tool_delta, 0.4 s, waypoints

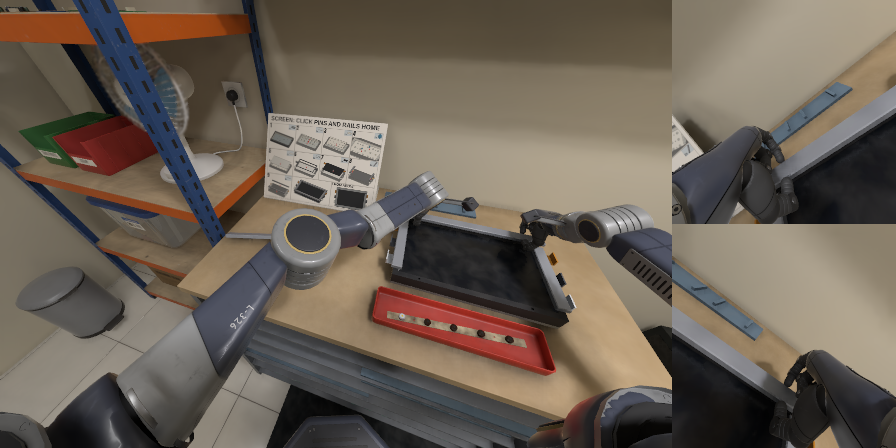R 522 459 432, 6 99 16, 32 -17 93, 12, tips 18 28 107, 17 65 108, 6 45 63, -10 43 56, -22 42 51. L 251 457 528, 6 99 16, -32 17 -93, 12, tips 17 -28 107, 18 -64 108, 6 -45 63, -10 -43 56, -22 -42 51. Base. Camera 515, 0 68 73, 100 0 0

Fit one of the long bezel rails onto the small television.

R501499506500500500488t500507496i501492496m500500500r500499500l501500500 L501504505501500499488t501493496i501509496m500501500r500500500l500500500 B500500500
